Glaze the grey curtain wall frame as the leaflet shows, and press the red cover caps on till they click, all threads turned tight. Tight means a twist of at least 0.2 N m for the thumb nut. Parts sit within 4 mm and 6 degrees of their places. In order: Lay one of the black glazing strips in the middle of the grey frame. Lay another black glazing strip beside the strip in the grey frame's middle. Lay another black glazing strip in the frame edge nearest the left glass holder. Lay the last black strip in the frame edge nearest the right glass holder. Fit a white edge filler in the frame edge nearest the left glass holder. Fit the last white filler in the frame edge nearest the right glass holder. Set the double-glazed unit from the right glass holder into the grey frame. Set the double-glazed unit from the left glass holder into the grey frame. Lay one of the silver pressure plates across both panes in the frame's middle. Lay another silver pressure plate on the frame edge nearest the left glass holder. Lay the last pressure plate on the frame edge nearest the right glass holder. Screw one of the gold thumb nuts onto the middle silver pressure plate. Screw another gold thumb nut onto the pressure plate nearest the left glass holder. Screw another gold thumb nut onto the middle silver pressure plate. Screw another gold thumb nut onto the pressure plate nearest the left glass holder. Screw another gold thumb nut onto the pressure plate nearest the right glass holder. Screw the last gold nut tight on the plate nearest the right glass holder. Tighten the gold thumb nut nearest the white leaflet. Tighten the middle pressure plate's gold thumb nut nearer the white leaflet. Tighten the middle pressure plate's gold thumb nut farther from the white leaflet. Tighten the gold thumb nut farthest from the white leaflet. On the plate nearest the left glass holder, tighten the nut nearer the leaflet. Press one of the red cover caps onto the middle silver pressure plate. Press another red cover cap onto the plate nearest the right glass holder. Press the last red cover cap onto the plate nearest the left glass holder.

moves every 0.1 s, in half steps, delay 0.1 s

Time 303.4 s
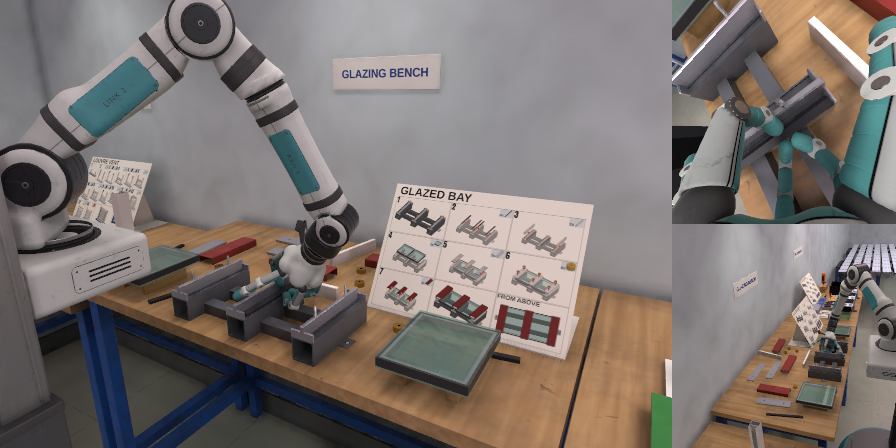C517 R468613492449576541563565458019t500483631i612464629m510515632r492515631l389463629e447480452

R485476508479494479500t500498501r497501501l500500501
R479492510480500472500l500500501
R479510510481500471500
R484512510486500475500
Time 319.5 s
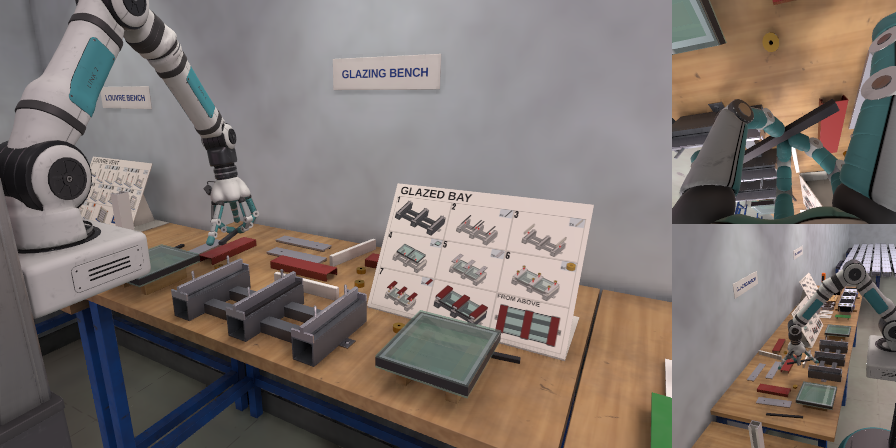C517 R431597548514599491599485499011t500487632i613463628m508511632r492511632l393465634e398464486

R479482420470410497500
R481494421468412497500
R485498421465412498500
R494500421462414501500
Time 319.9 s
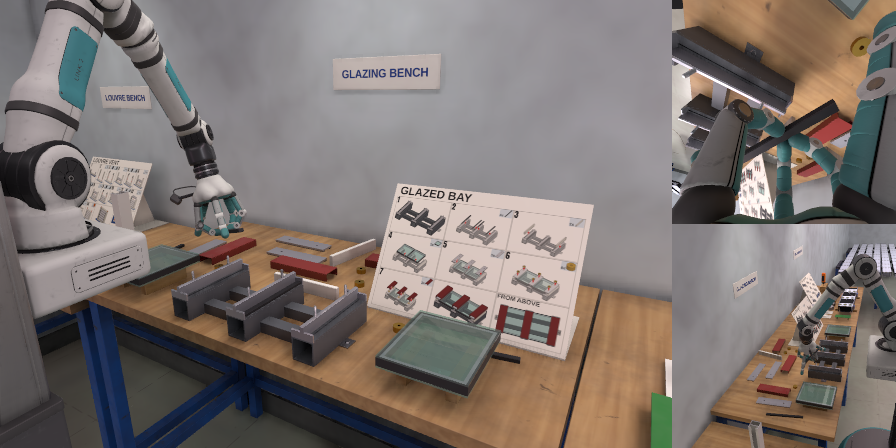C517 R428593532527595483577490563011t500487632i614462627m508511632r492511632l393465634e392458478

R502498420461416503500
R510500420458418504500
R518500419455418505500
R528500420452420507500
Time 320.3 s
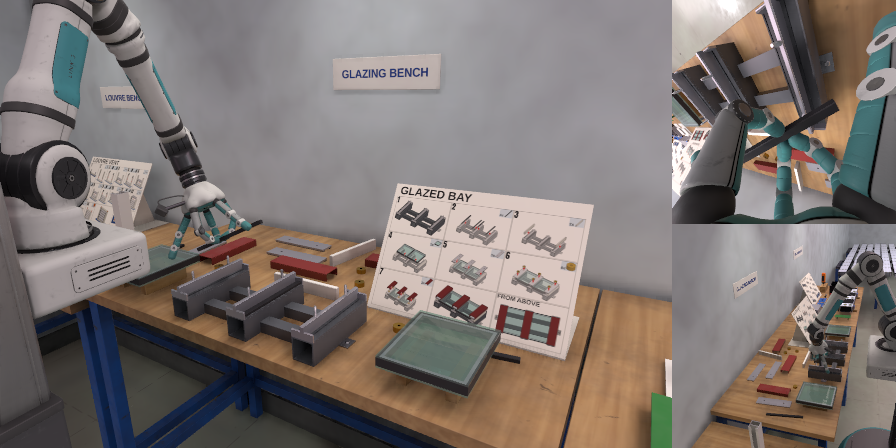C517 R429593515538589476524516596011t500487632i614462628m508512632r492512632l393465634e389455472

R536500422449422508500
R544502419446422509500
R549510419445424511500
R545532427447432512500
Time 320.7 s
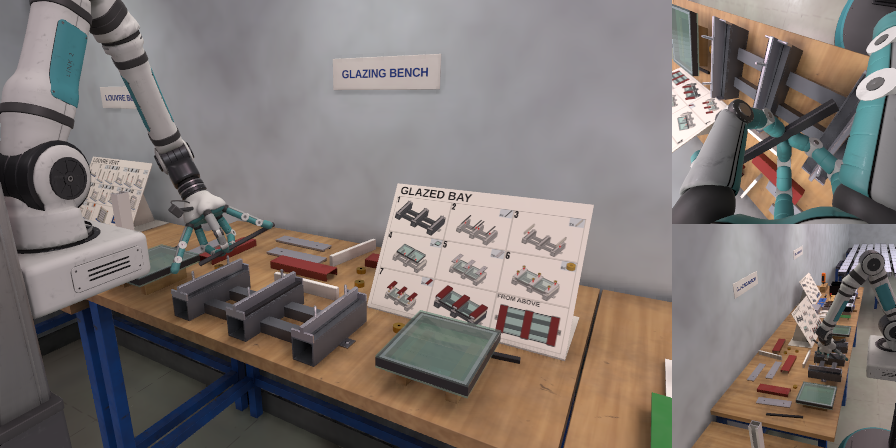C517 R437594498549582469468550580011t500487632i614462628m508512633r492512632l393465634e390454470

R537554438450440511500
R522564464462456508500
R506558487479476505500
R499536497492490503500
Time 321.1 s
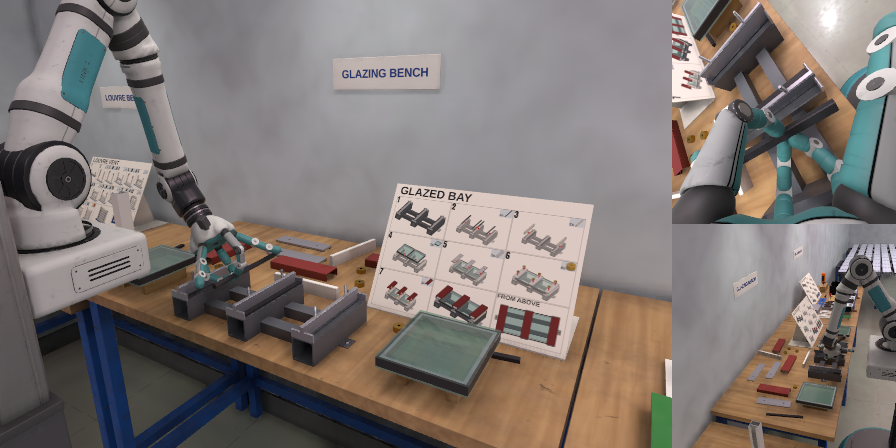C517 R444605487556575464438566543011t500487632i614462628m508512633r492512632l393465634e397460479

hold
hold
hold
R512500490497502501500
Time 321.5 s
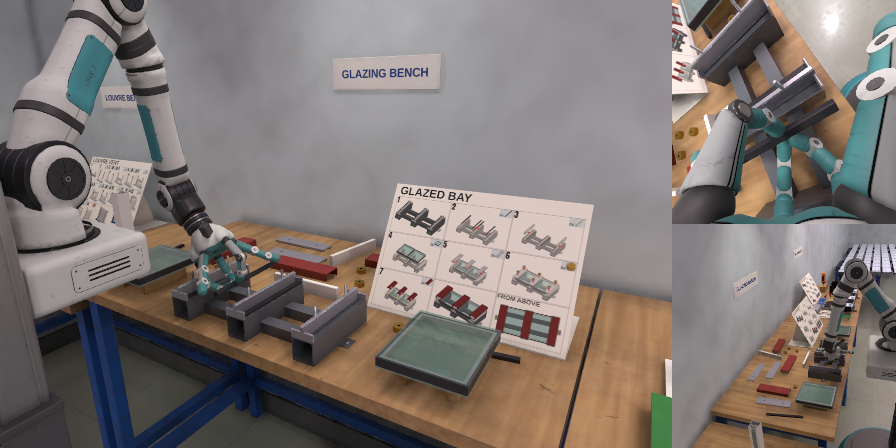C517 R444608487556575464437567540011t500487632i614462628m508512633r492512632l393465634e399463484

R522502482
R528504476495502502500
R528506476494500504500
R522512482494500504500
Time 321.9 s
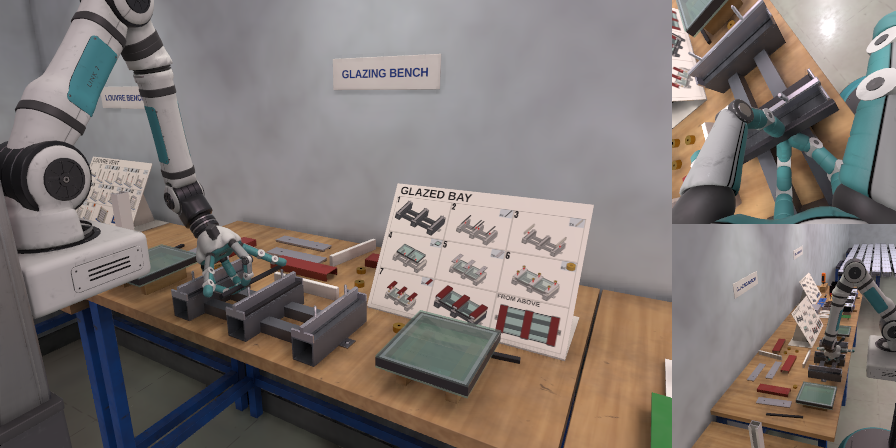C517 R448609484555574461437567538011t500487632i614462628m508512633r492512632l393465634e402464484

R512514488
R509510500
R508504506500500500500
R504504504
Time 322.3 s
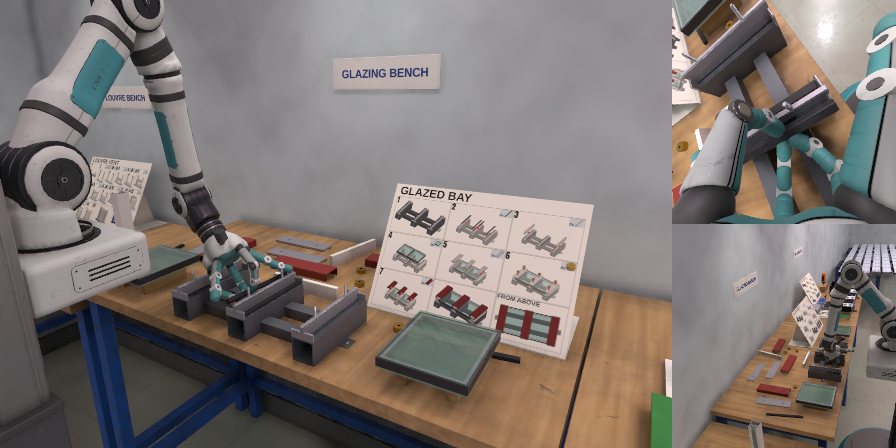C517 R451611483554574459436567537011t500487632i614462628m508512633r492512632l393465634e405466486

R502504501504500497500
R503506499506500496500
R501508498509500496500
R500508500509500496500
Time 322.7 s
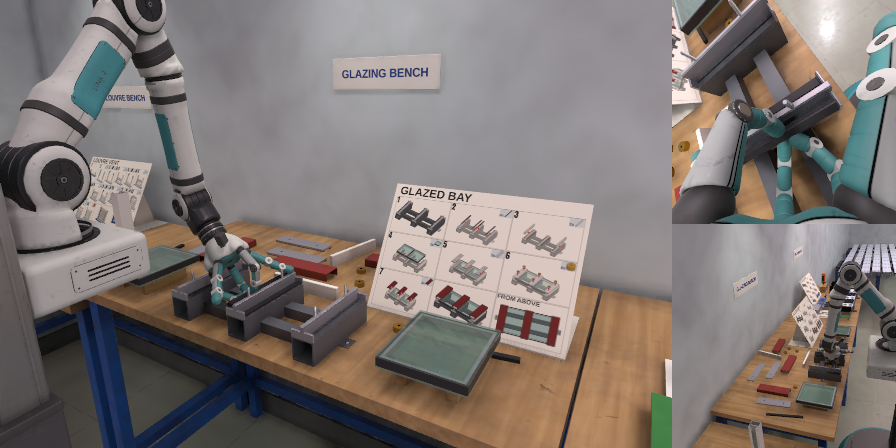C517 R452612483555574461437567538011t500487632i614462628m508512633r492512632l393465634e406467487

R500506500506500496500
R501504498504500497500
hold
hold
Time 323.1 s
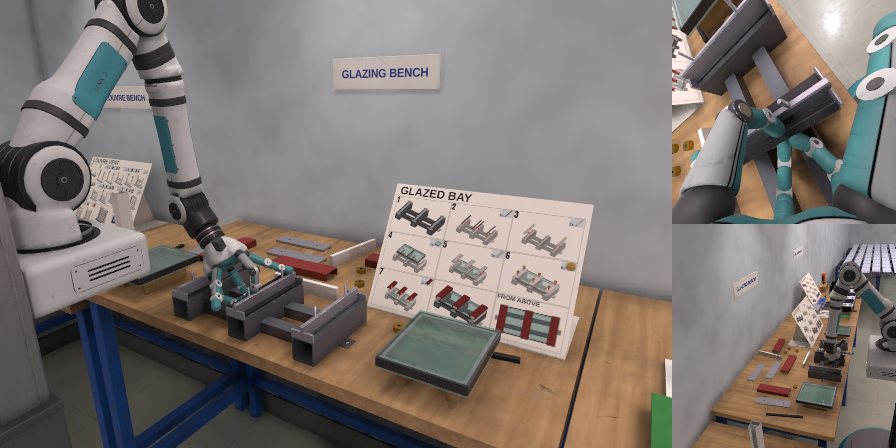C517 R451614483557574464439567541011t500487632i614462628m508511632r492512632l393465634e406468488

Rt500503498i501500499m499498499r501497498l498500499
Rt500501500m500499500r500499500l499500500
Rt500499500i499500500m500501500r500501500
Ri500500501r499501500
Rt500499500m501501500
Rt500499500m501501500r499501500
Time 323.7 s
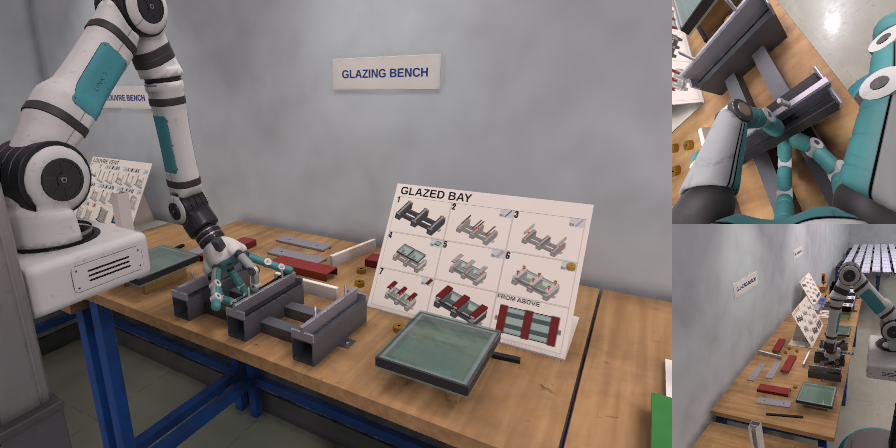C517 R451614483557574464439567541013t500486632i614462628m508512633r492513632l393465634e406468488

Rt500496500m502503500r498503500
Rt500493500m504505500r496504500l498499498
Rt500492501i499501501m504505500l496498496
Rt500492501m503503500
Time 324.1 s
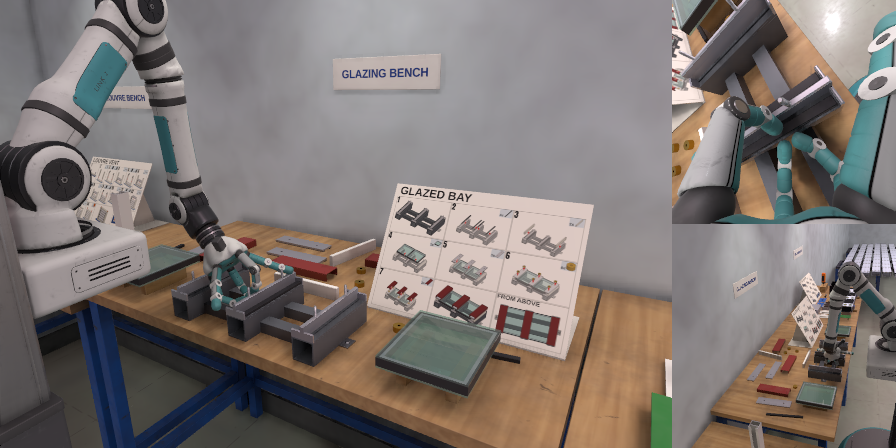C517 R452614484557574464439567541020t500483631i614462627m511516632r490515632l393465635e406468488

Rt500494502i499501501m501500500
Rt500495503
Rt500496503
hold
R502498496501500503500t500496503l496499496
R501492498504500506500t500497504
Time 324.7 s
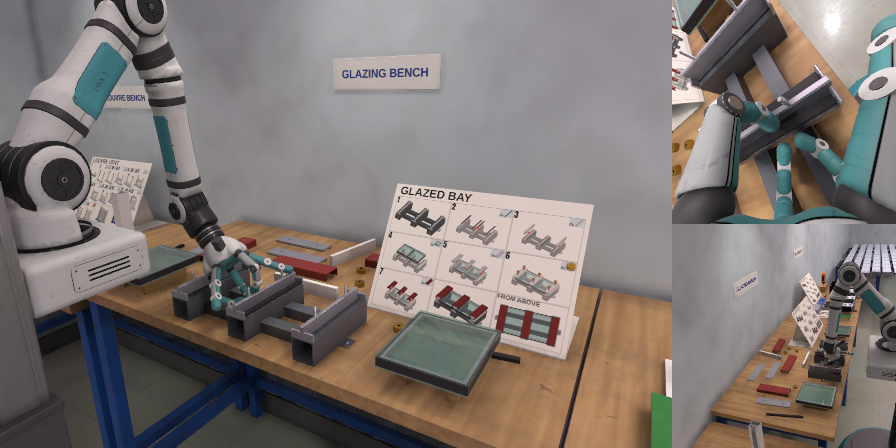C517 R451614484557574464439568541026t500478631i613463629m512517632r488517632l392465634e406468488

R501484498505498512500l497500498
R506478492510498521500
R513480487516500526500t500501500
R519494485520500528500t500503498l496499496
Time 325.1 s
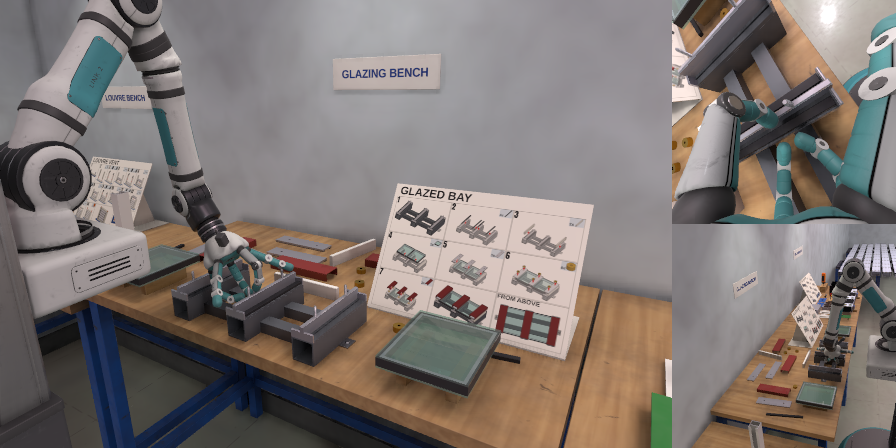C517 R452611484551580467433560543028t500475635i613463629m512517632r488517632l391465633e406463481

R519510485519500529500t500504498
R514512489514500525500
R513504493513500520500l499499499
R510494494511500514500r500500501
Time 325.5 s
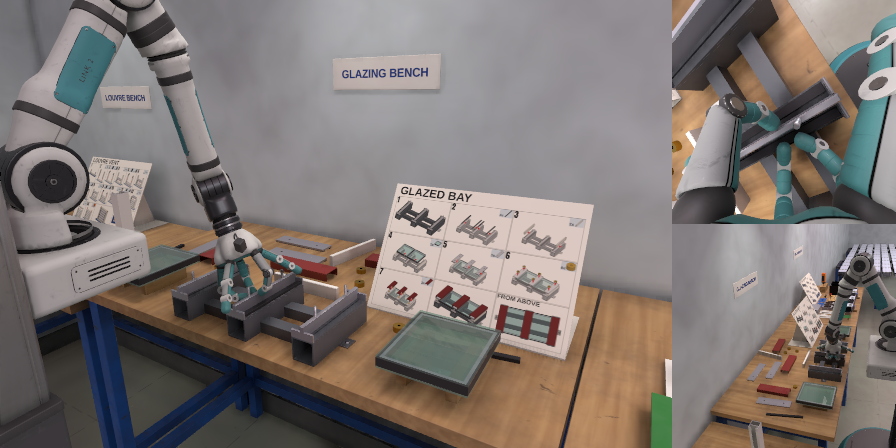C517 R455612481533592478423540549025t500479633i613463629m512516632r488517632l388464629e410459470

R511488492508500511500m500501501
R505496494505500507500
R502508496
R501510498
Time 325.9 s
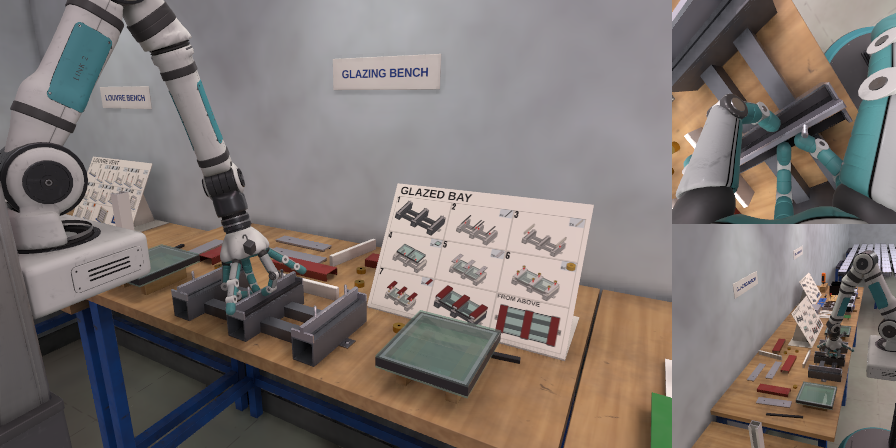C517 R456611480525596484420530552025t500479633i613463629m512517633r488517633l387463629e411458465

hold
hold
R498476499
R492454503500502500500r499501501
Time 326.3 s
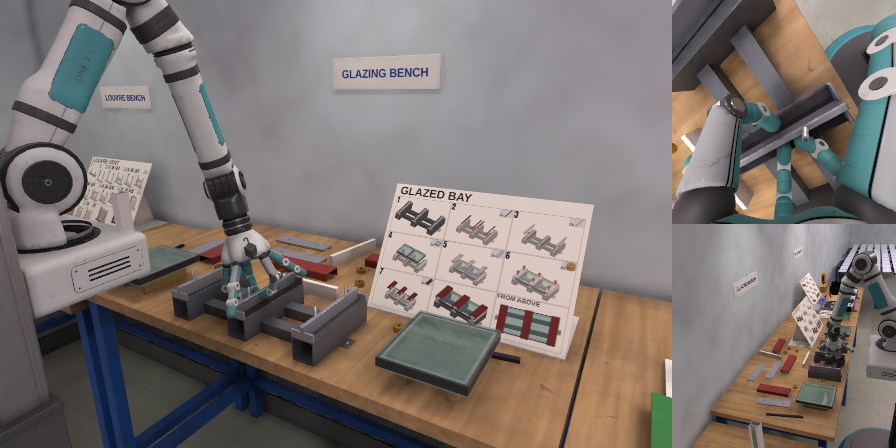C517 R456612481525596484420529552024t500479633i613463629m512516632r488516632l387463629e412458465

R470444521503512499500
R446450540508524497500
R427466562511538496500
R413484571514548498500
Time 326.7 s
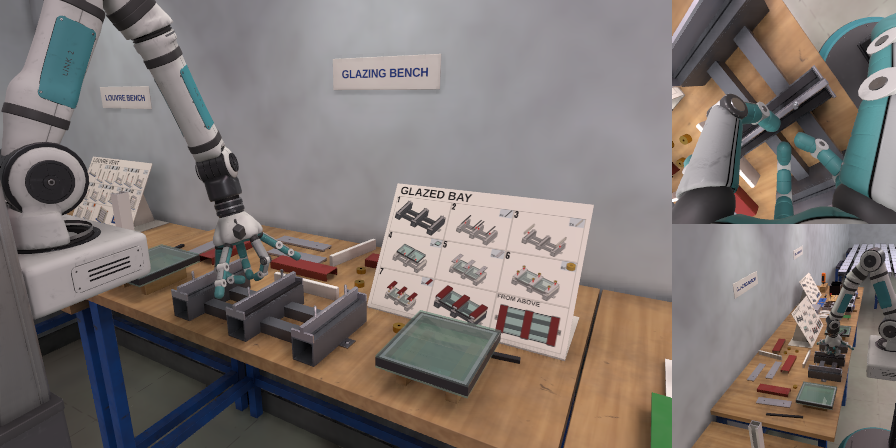C517 R451602485524596485425529559025t500479633i613463629m512517633r488517633l387463629e401453460

R408494577516554499500
R408498577517560497500
R408500577517564497500
R410500578518568500500
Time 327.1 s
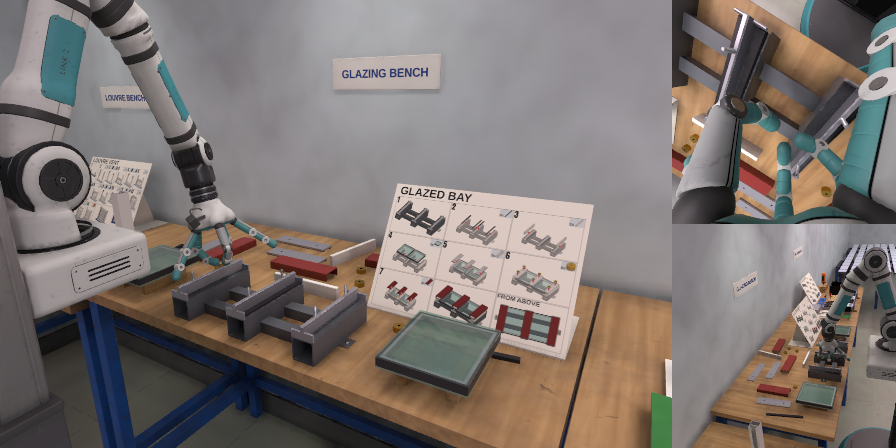C517 R432600501522597486454523586025t500479633i613463629m512517633r488517633l387463629e394452463

R413500580520574501500
R416500583520576501500
R419500587518578500500
R422500591518580500500
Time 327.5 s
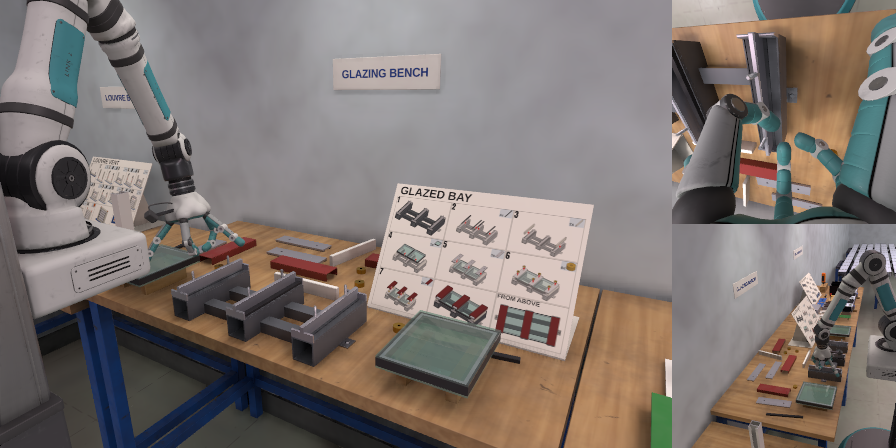C517 R413600519517598489504510599025t500479633i613463629m512517633r488517633l387463629e388454470

R425500592517582502500
R429500594515582501500
R433500599514582503500
R437500600514580503500
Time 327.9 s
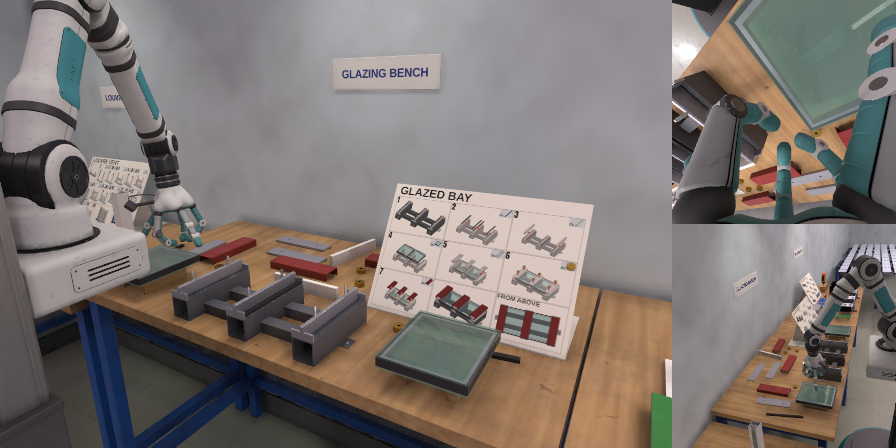C517 R396600539512599492560499580025t500479633i613463629m512517633r488517633l387463629e383458480

R442500603513578502500
R444500604512576504500
R446502605511574505500
R448506604509570504500
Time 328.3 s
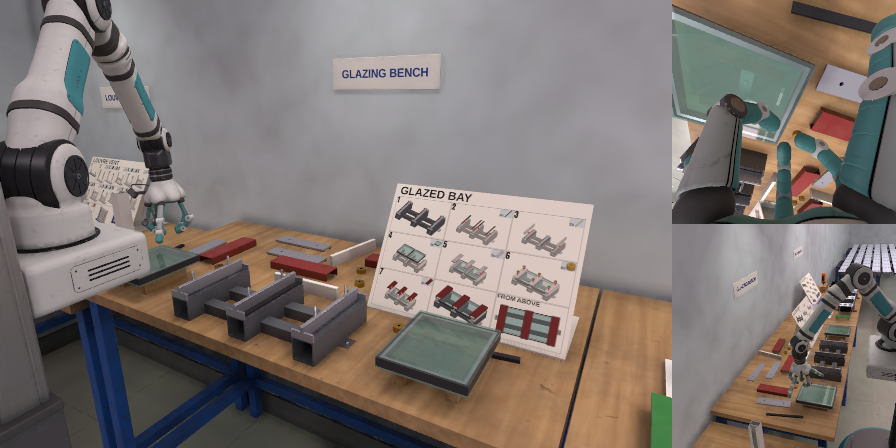C517 R383600562507600495594495534025t500479633i613463629m512517633r488517633l387463629e379466492

R449518602507564504500
R450530600507558504500
R457550586507552504500
R466564568504544504500
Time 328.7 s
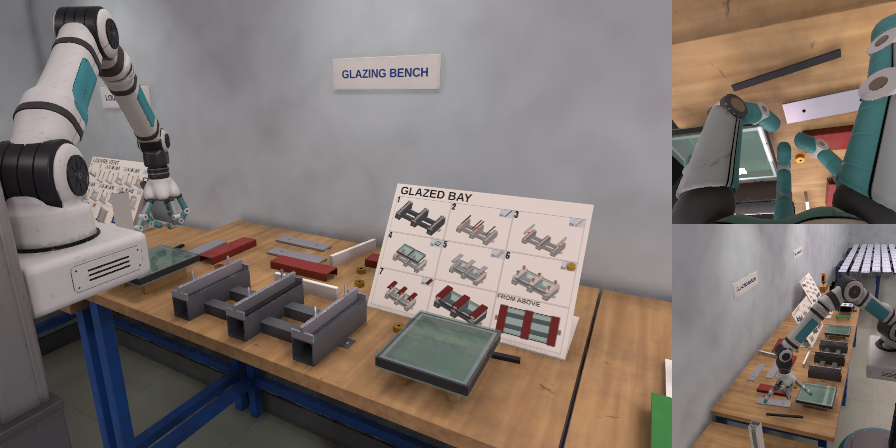C517 R371604584503600498599497486025t500479633i613463629m512517633r488517633l387463629e375479505

R480566541503532504500
R491556518504520502500
R499532502504510500500
hold
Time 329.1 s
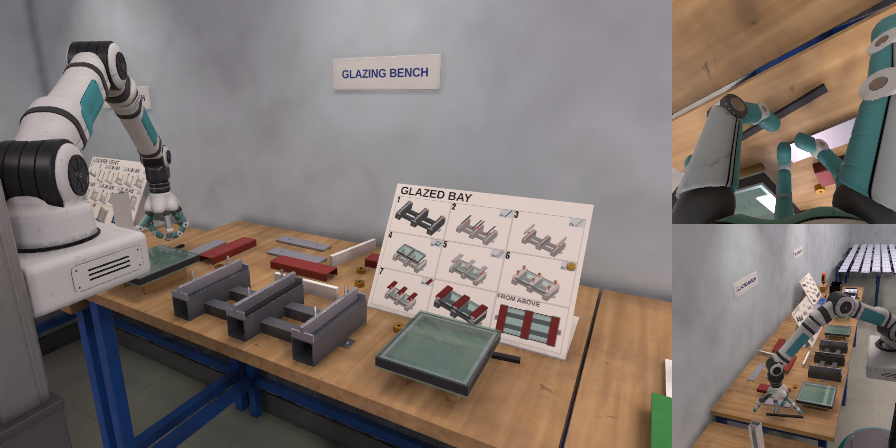C517 R366618595500600499592499461025t500479633i613463629m512517633r488517633l387463629e373493514

R502498496502500501500
hold
hold
R500518496
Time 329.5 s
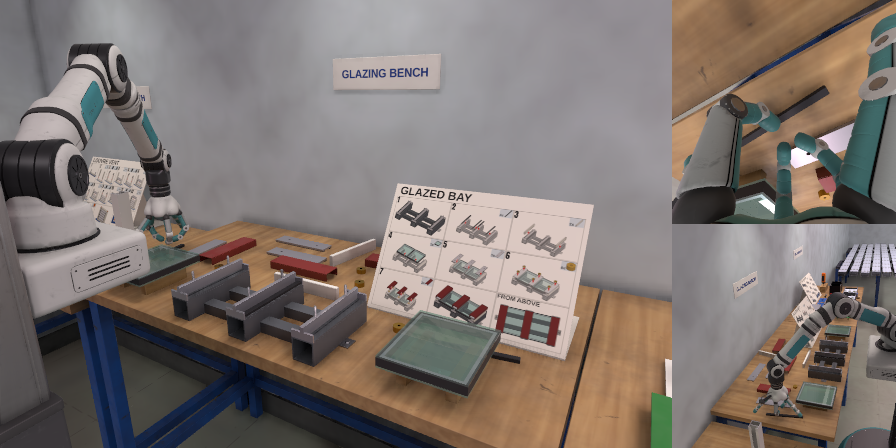C517 R366619595500600500592500460025t500479633i613463629m512517633r488517633l387463629e373493515

R499536493
R500544496
R501538498
R500522496
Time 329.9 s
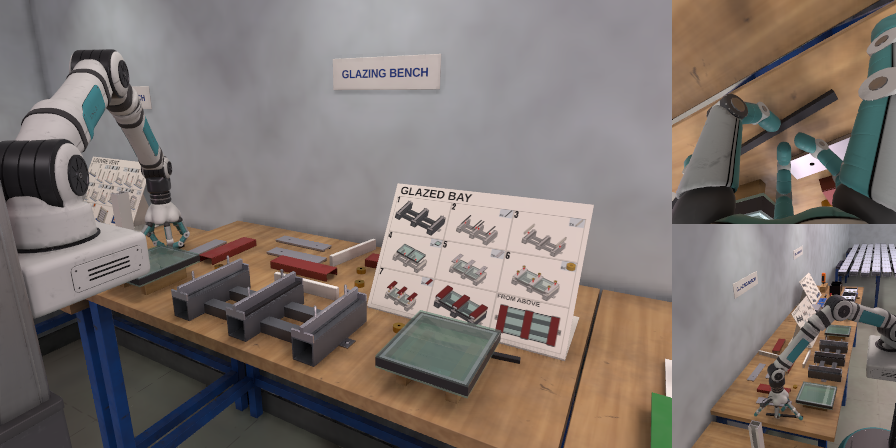C517 R366625595500600500592500460025t500479633i613463629m512517633r488517633l387463629e373497517

R500506496
hold
hold
R501500498t500502500m499498500r501498500
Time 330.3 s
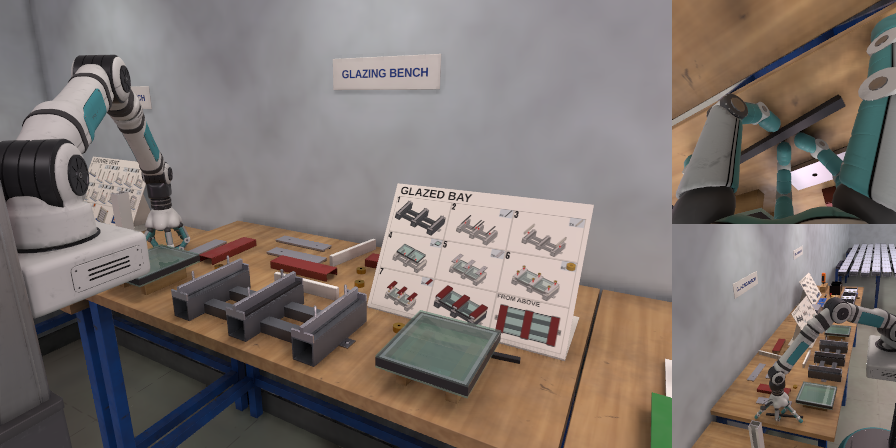C517 R366628594500600500592500460025t500480633i613463629m512517633r488517633l387463629e373498517

R501502498t500505500m497496500r503496500
hold
Rt500505500m497496500r503496500
Rt500505500m497496500r503496500
Rt500505500m497496500r503496500
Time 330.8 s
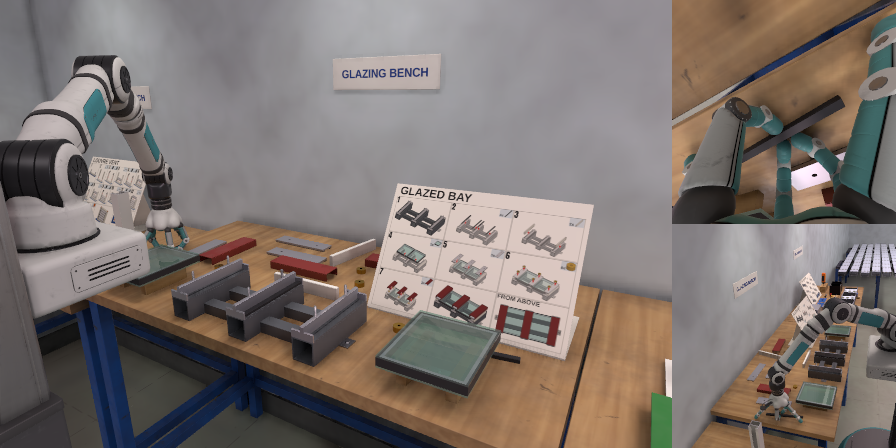C517 R366629595500600500592500460016t500485632i613463629m509513632r490513632l387463629e373499518

R500502496t500499500m501500500r500500501
Rt500501498i499500501m500499498r501499498l501500501
Rt500503497i497501503m498497497r502497497l503501503
Rt500505496i494502505m497496497r502497497l506502505
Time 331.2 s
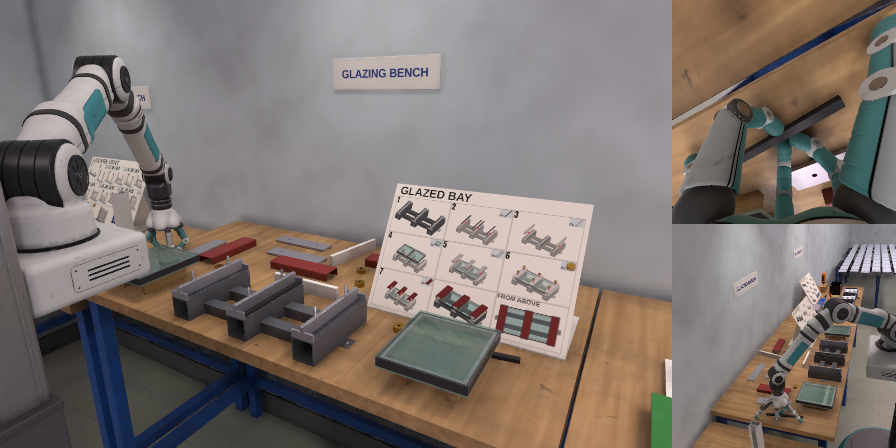C517 R366629595500600500592500460012t500486632i613463629m508512632r492512632l388463629e373499518

Rt500505497i494502505l507502506
Ri494502505m498497498l506502505
Rt500504498i502499498l499500499
Ri503499497l498499498
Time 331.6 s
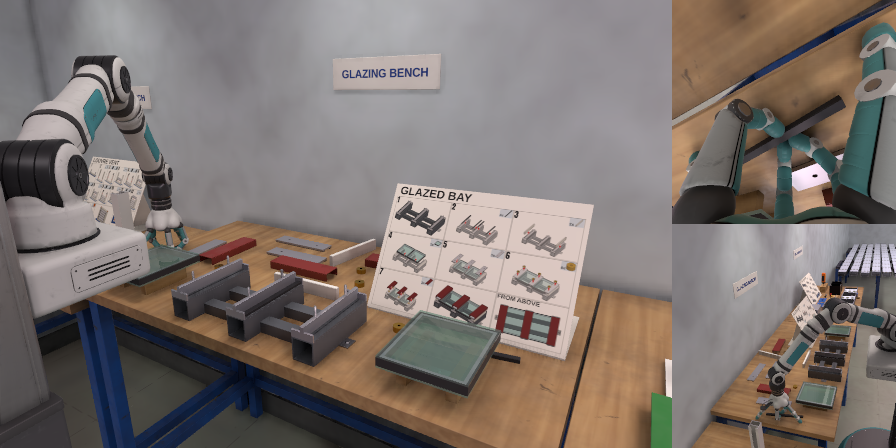C517 R366629595500600500592500460011t500487631i608465633m508511632r492512631l391464633e373499518

Ri505498496
Ri503499497m499498499l500499500
Ri501500499l501500501
Rl500500501
Ri499500501
hold
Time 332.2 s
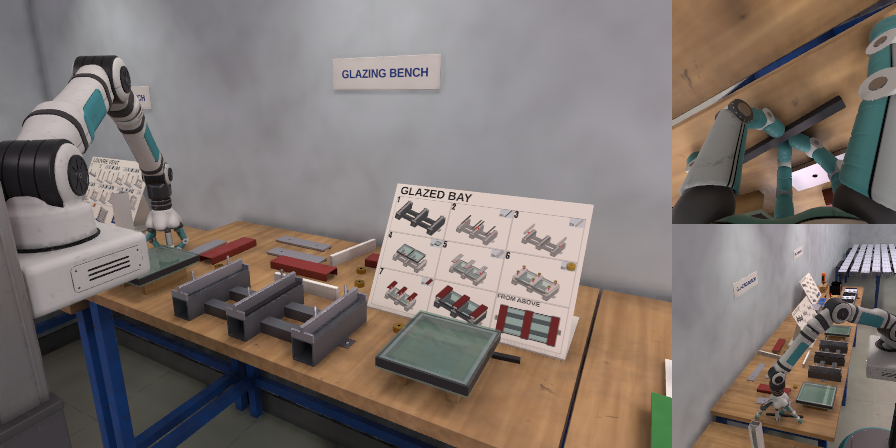C517 R366629595500600500592500460011t500487631i612464629m508511631r492512631l390463631e373499518

hold
hold
R502478496
R502450496
R501418498503500504500l498500498
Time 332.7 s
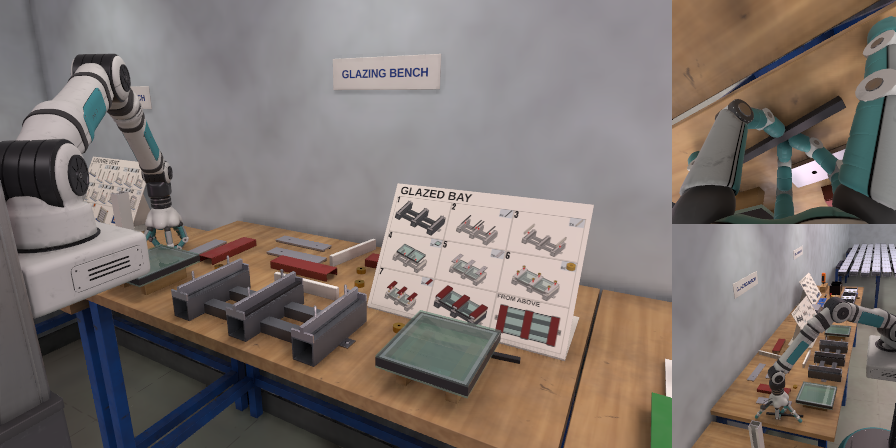C517 R366626594500600500592500460011t500487631i611464630m508512632r492512632l391464632e373498517

R502398496504502506500
R512390484506502510500l498500498
R527394469507504513500m499498499l498499498
R547416445508504515500l498499498
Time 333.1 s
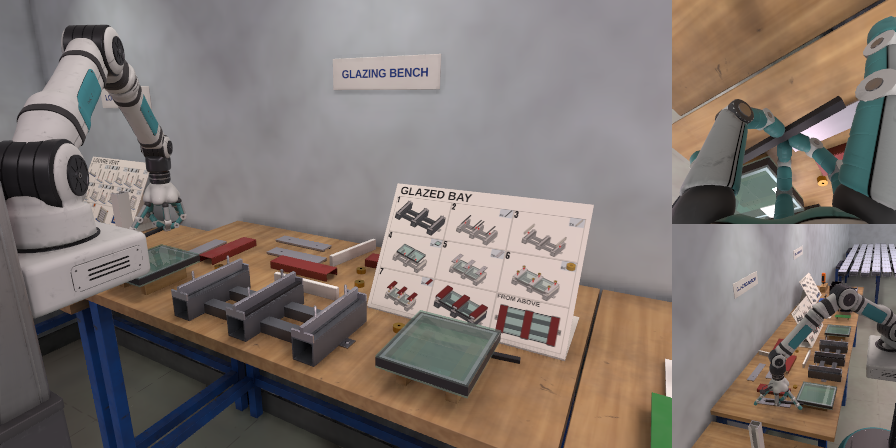C517 R367605593495600504591507459011t500487631i611464630m508512632r492512632l392465634e375484509

R562442424508504515500l498499498
R573464411508504515500
R575478408510504516500
R578490407509504518500
